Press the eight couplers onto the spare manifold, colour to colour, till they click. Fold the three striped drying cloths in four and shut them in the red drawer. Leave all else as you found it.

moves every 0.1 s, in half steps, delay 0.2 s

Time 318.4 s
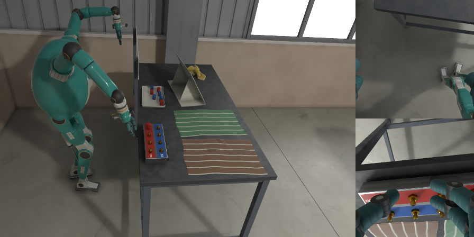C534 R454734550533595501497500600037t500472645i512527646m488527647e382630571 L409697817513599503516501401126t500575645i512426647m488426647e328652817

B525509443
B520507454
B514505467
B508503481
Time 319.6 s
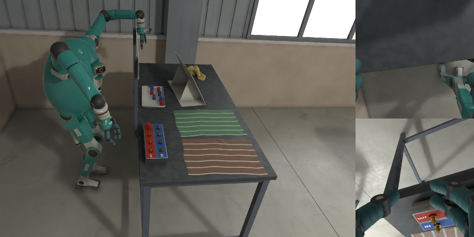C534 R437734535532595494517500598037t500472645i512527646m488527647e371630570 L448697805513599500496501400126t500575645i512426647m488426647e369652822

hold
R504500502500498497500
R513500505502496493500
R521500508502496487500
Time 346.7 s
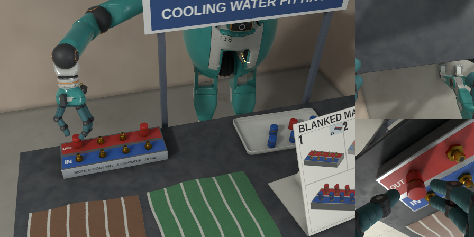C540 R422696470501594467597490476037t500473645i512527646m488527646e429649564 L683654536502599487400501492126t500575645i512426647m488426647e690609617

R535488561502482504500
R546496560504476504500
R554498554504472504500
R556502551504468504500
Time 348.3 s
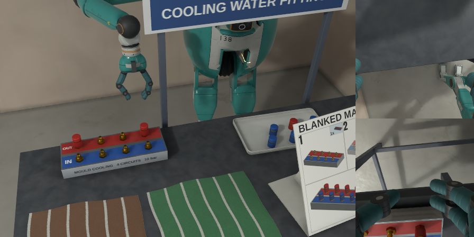C540 R468698518504598481598501521037t500473645i512527646m488526646e417641586 L683654536502599487400501492126t500575645i512426647m488426647e690609617

R581508522
R583508518
R583508518
R583508518
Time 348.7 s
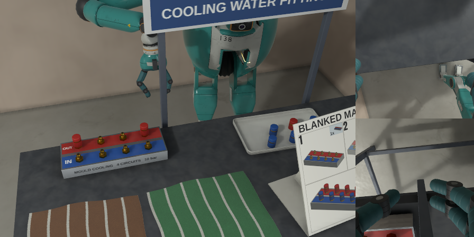C540 R486700523504598481598500521037t500473645i512527646m488526646e422650576 L683654536502599487400501492126t500575645i512426647m488426647e690609617

R581508516
R582506508498498500500
R580506498496496498500
R579506486492494497500
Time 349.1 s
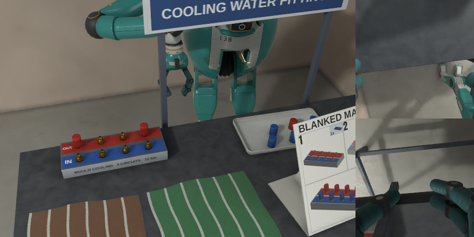C540 R503702526504598481598500522037t500473645i512527646m488526646e432660563 L683654536502599487400501492126t500575645i512426647m488426647e690609617

R580504478490492497500
R580502474488490497500
R580504472488490495500
R578504472488490495500
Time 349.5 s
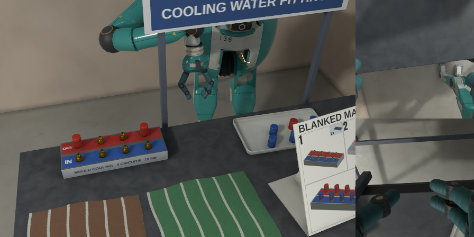C540 R521702522507596474596500527037t500473645i512527646m488526646e446666551 L683654536502599487400501492126t500575645i512426647m488426647e690609617

R578502472488490495500
R582502474492488497500
R582502478496484498500
R582500480498482498500
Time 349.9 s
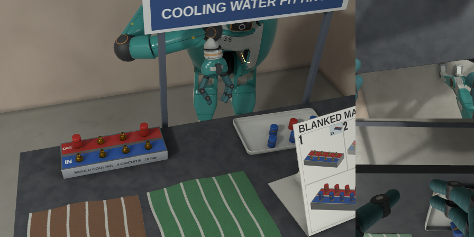C540 R539703516512594468594500535037t500473645i512527646m488526646e461668543 L683654536502599487400501492126t500575645i512426647m488426647e690609617

R582498480498482498500
R582500480498482498500
R582500480498482498500
R582500480498482498500
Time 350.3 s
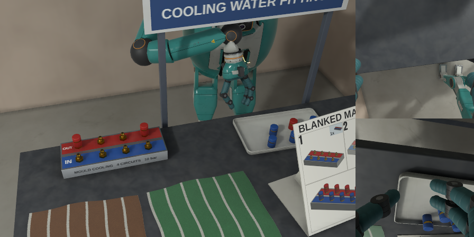C540 R557703511517594469588500547037t500473645i512527646m488526646e475668537 L683654536502599487400501492126t500575645i512426647m488426647e690609617

R584498480498482498500
R584500480496482498500
R584500480496482498500
R582500480498482498500
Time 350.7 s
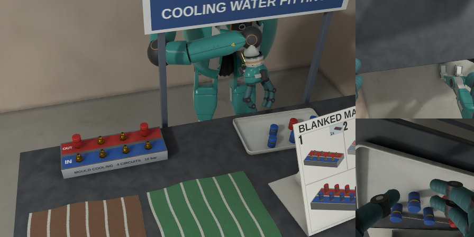C540 R575703507522593470581500559037t500473645i512527646m488526646e490666534 L683654536502599487400501492126t500575645i512426647m488426647e690609617

R578498482498484498500
R565498485498486498500
R547500490498490498500
R523500494
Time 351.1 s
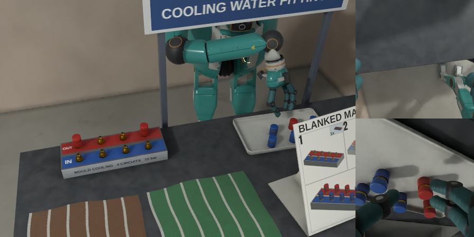C540 R591703503526593472573500568037t500473645i512527646m488526646e504663533 L683654536502599487400501492126t500575645i512426647m488426647e690609617

R506500498
hold
hold
hold
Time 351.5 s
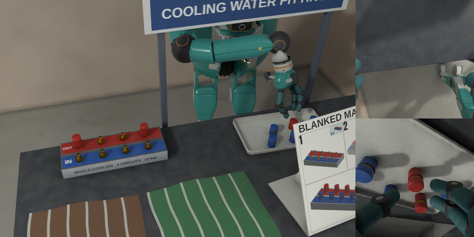C540 R594703502527592472572500569037t500473645i512527646m488526646e507662533 L683654536502599487400501492126t500575645i512426647m488426647e690609617

R502506498
R502514496
R504522494
R507526492
R509530491
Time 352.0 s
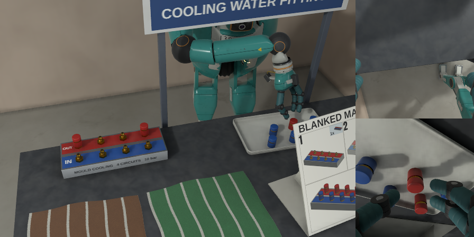C540 R595705502527592472572500569037t500473645i512527646m488526646e507663533 L683654536502599487400501492126t500575645i512426647m488426647e690609617

R507530490
R507524492
R504516494
R502508498
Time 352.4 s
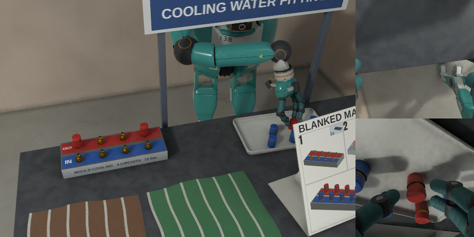C540 R596711500527592472572500569037t500473645i512527646m488526646e509665534 L683654536502599487400501492126t500575645i512426647m488426647e690609617

hold
hold
hold
Rt500503500i500496500m500496500
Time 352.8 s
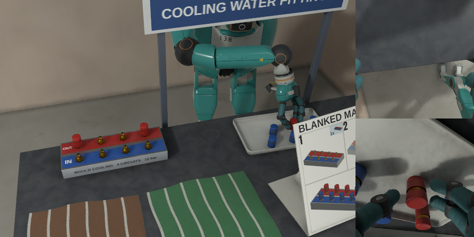C540 R597713499527592472572500569037t500473645i512527646m488526646e509666535 L683654536502599487400501492126t500575645i512426647m488426647e690609617

hold
Rt500503500i500496500m500496500
Rt500503500i500496500m500496500
Rt500503500i500496500m500496500
Rt500503500i500496500m500496500
Rt500503501i500496500m500496500
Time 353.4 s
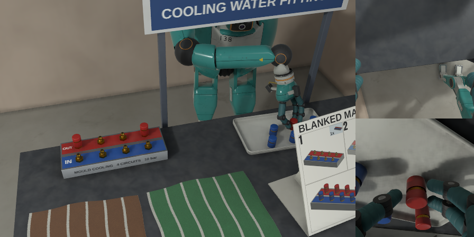C540 R597713499527592472572500569028t500477645i512522646m488522646e509666535 L683654536502599487400501492126t500575645i512426647m488426647e690609617

Rt500503501i500496500m500496500
Rt500503500i500496500m500496500
Rt500500501i500496500m500496500
Rt500506498i500497499m500497499
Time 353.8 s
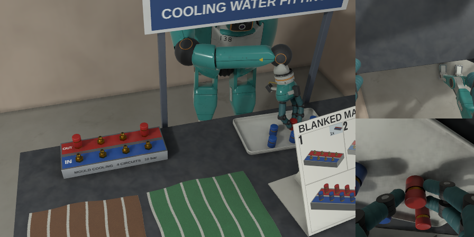C540 R597713499527592472572500569020t500480646i512517647m488517647e509666535 L683654536502599487400501492126t500575645i512426647m488426647e690609617

Rt500517493i500489495m500489495
Rt500527487i500482492m500481492
Rt500528485i500480491m500478490
Rt500526486i500480491m500477490
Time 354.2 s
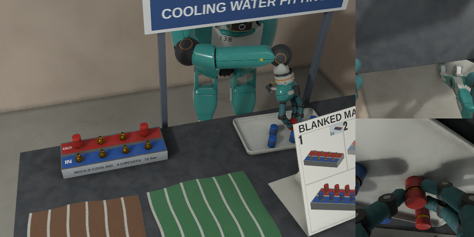C540 R597713499527592472572500569015t500483644i512515646m488516646e509666535 L683654536502599487400501492126t500575645i512426647m488426647e690609617

R500492502t500525487
R500476504i500479491
R493462512
R480456525
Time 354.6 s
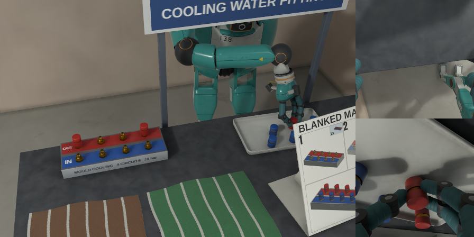C540 R597711500527592472572500569014t500484644i512515646m488516646e509665534 L683654536502599487400501492126t500575645i512426647m488426647e690609617

R462464529500504500500
R444478526500512500500
R432492521502516502500
R426498518504516502500
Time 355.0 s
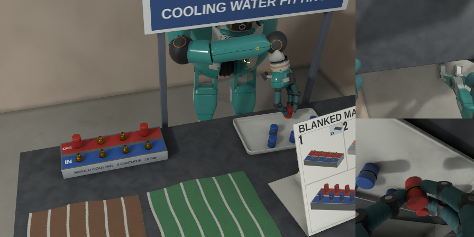C540 R589703505526592471575500566014t500484644i512515646m488516646e501664533 L683654536502599487400501492126t500575645i512426647m488426647e690609617

R423502516504516502500
R421502516502516502500
R421500516502516502500
R421502516502516502500
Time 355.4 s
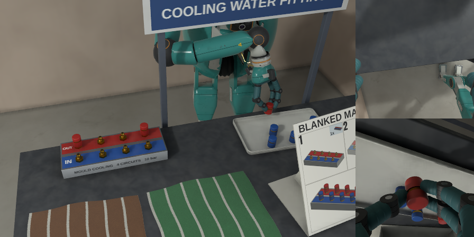C540 R573703509521593469582500557014t500484644i512515646m488516646e488667534 L683654536502599487400501492126t500575645i512426647m488426647e690609617

R423502516502516500500
R423502516502518502500
R421500516502518502500
R423500516502516502500
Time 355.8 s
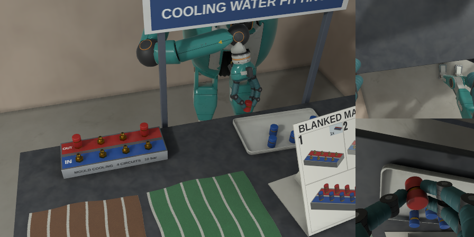C540 R555703513517593468589500546014t500484644i512515646m488516646e473668538 L683654536502599487400501492126t500575645i512426647m488426647e690609617

R423502516502516502500t500524488m500476489
R423500516504516502500e439504531
R422500520506514502500 Le498498500
R424498524508510503500
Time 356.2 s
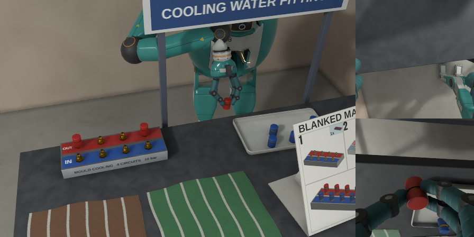C540 R538703516512594468594500535014t500484644i512515646m488516646e459669544 L683654536502599487400501492126t500575645i512426647m488426647e690608617

R424498526510510503500
R426496526512510505500
R426498526512508505500
R426496524512508503500
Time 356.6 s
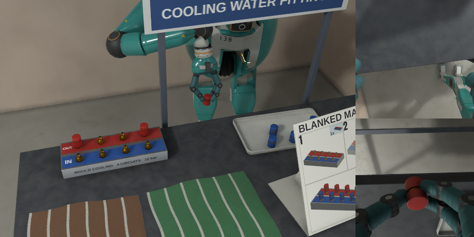C540 R521703522508596473596500527014t500484644i512515646m488516646e446666552 L683654536502599487400501492126t500575645i512426647m488426647e690609617

R426496520510508503500
R425496512508506503500
R424494502506504502500
R422492492
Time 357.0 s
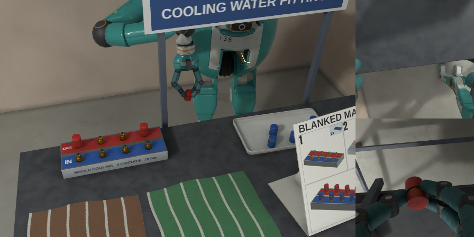C540 R505702527505598480598500522014t500484644i512515646m488516646e433660562 L683654536502599487400501492126t500575645i512426647m488426647e690609617

R423492484
R421494482
R423492480
R423492480
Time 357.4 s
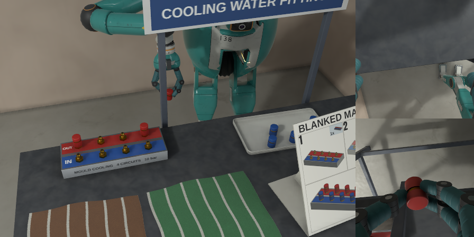C540 R488701524504598481598500521014t500484644i512514646m488516646e423651575 L683654536502599487400501492126t500575645i512426647m488426647e690609617

R423492478
R426492476
R430490469498500500500
R435488461496498500500
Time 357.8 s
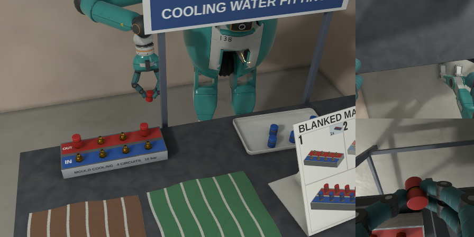C540 R471699519504598481598500521014t500484644i512514646m488516646e418641585 L683654536502599487400501492126t500575645i512426647m488426647e690609617

R439484453494496500500
R444484447492496497500
R448484442490498497500
R450486440492500497500
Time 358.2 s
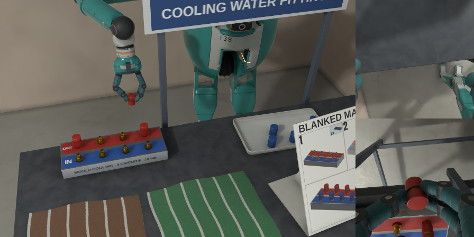C540 R458696509506597477597500523014t500484644i512514646m488516646e417637587 L683654536502599487400501492126t500575645i512426647m488426647e690609617

R455486436494506496500t500524489m500475488
R459490433499516492500
R463490429501524490500
R466492427501526490500
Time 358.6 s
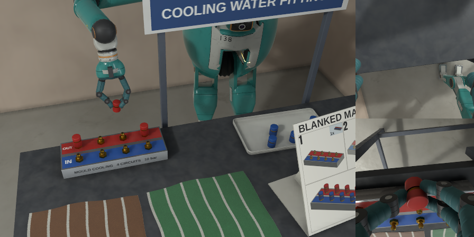C540 R447693495508596473598496518014t500484644i512514645m488516646e419642582 L683654536502599487400501492126t500575645i512426647m488426647e690609617

R468494427501524490500
R472498426501520492500
R481500434500514496500
R492502447
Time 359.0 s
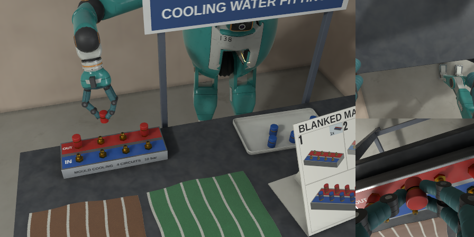C540 R440692479511596473599489501014t500484644i512514645m488516646e426647569 L683654536502599487400501492126t500575645i512426647m488426647e690609617

R497502466
R499502486498500500500
hold
hold
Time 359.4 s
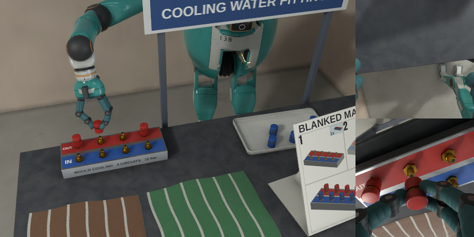C540 R439692472511596473599488498014t500484644i512514645m488516646e431649561 L683654536502599487400501492126t500575645i512426647m488426647e690609617

hold
hold
R500504500
R500508500
R500514500498500500500
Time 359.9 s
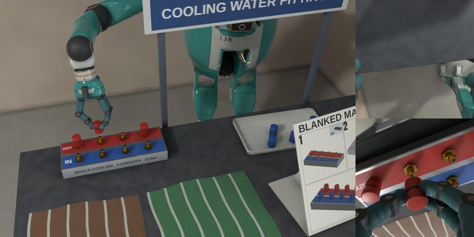C540 R439692472511595472599488498014t500484644i512514645m488516646e430649562 L683654536502599487400501492126t500575645i512426647m488426647e690609617

R500516500
R500514500498500502500
R500512500
hold
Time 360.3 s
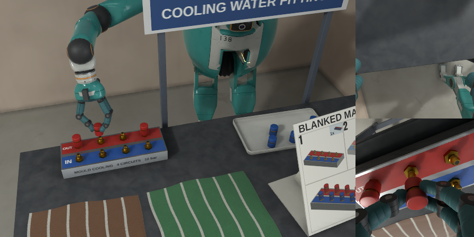C540 R439695472511595471599488498014t500484644i512514645m488516646e430650562 L683654536502599487400501492126t500575645i512426647m488426647e690609617

hold
hold
R500502500
R500504498
R500508498
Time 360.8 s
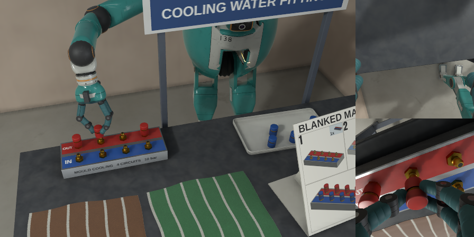C540 R439697472510595471599489499014t500484644i512514645m488516646e430651563 L683654536502599487400501492126t500575645i512426647m488426647e690609617

R500508500
R500508500
R500506500
R500508500
